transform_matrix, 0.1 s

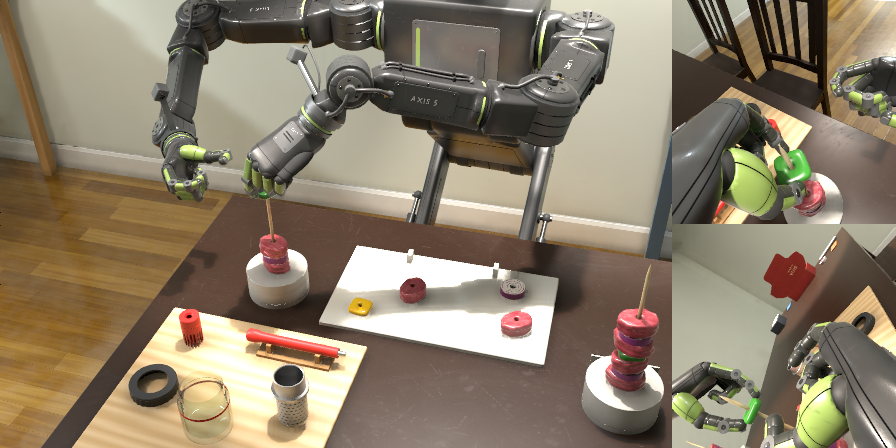R 511 -285 211, 18 98 13, 98 -17 -6, 34, tips 16 13 109, 15 81 110, 7 43 74, -10 40 66, -21 39 60. L 529 -180 218, -19 -32 -93, -86 51 0, 18, tips 16 -24 124, 15 -70 125, 7 -45 64, -10 -42 57, -21 -41 52. Base. Camera 1466 360 917, -74 -34 -59, -38 92 -5
right matrix: 0.034 0.983 0.179 0.511 -0.139 -0.173 0.975 -0.285 0.990 -0.058 0.131 0.211; gripper: 0.034; thumb: 0.016 0.013 0.109; index: 0.015 0.081 0.110; middle: 0.007 0.043 0.074; ring: -0.010 0.040 0.066; little: -0.021 0.039 0.060
left matrix: -0.476 -0.860 -0.185 0.529 -0.799 0.510 -0.319 -0.180 0.369 -0.004 -0.929 0.218; gripper: 0.018; thumb: 0.016 -0.024 0.124; index: 0.015 -0.070 0.125; middle: 0.007 -0.045 0.064; ring: -0.010 -0.042 0.057; little: -0.021 -0.041 0.052
base: 0.000 0.000 0.000

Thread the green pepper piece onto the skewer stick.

right matrix: 0.034 0.983 0.179 0.511 -0.139 -0.173 0.975 -0.285 0.990 -0.058 0.130 0.211; thumb: 0.016 0.014 0.110; index: 0.016 0.080 0.110; middle: 0.007 0.044 0.074; ring: -0.010 0.040 0.065; little: -0.021 0.039 0.059
left matrix: -0.476 -0.860 -0.185 0.528 -0.798 0.511 -0.320 -0.180 0.370 -0.005 -0.929 0.177; gripper: 0.002; thumb: 0.016 -0.031 0.123; index: 0.016 -0.063 0.124; middle: 0.007 -0.044 0.064
